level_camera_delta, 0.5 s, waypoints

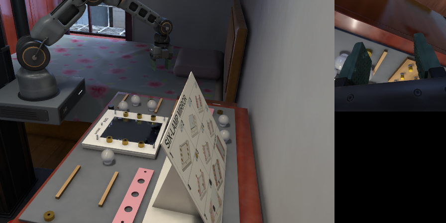R -6 467 1311, -1 100 0, 91 1 42, 60. Base. Camera 599, 3 47 88, 100 -6 0

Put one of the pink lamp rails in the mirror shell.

R499500502500499500500 B516499446
